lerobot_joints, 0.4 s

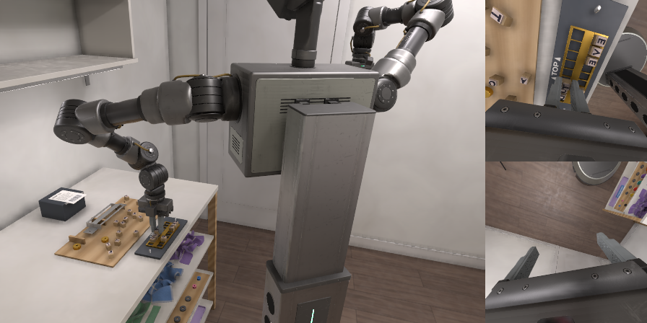R joints -18 135 23 113 -70 38 136, 419 -447 491, 0 0 -100, 0 100 0, 110. L joints 65 66 -119 124 -48 -35 -73, 263 395 43, -1 0 -100, -51 -86 0, 17. Torso joints 866. Base. Camera -763 423 742, 87 -29 -39, -29 -95 4
{"right_j1.pos": -17.7, "right_j2.pos": 134.7, "right_j3.pos": 23.2, "right_j4.pos": 112.8, "right_j5.pos": -69.9, "right_j6.pos": 37.8, "right_j7.pos": 136.2, "right_grip.pos": 100, "left_j1.pos": 64.6, "left_j2.pos": 65.7, "left_j3.pos": -118.6, "left_j4.pos": 123.5, "left_j5.pos": -48.1, "left_j6.pos": -34.9, "left_j7.pos": -73.5, "left_grip.pos": 16, "t1.pos": 866.2, "forward.pos": 0.0, "left.pos": 0.0, "turn_left.pos": 0.0}

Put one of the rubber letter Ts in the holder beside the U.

{"right_j1.pos": -17.7, "right_j2.pos": 134.7, "right_j3.pos": 23.2, "right_j4.pos": 112.8, "right_j5.pos": -69.9, "right_j6.pos": 37.8, "right_j7.pos": 136.2, "right_grip.pos": 100, "left_j1.pos": 62.8, "left_j2.pos": 65.0, "left_j3.pos": -118.5, "left_j4.pos": 121.6, "left_j5.pos": -45.9, "left_j6.pos": -35.1, "left_j7.pos": -75.3, "left_grip.pos": 12, "t1.pos": 866.2, "forward.pos": 0.0, "left.pos": 0.0, "turn_left.pos": 0.0}
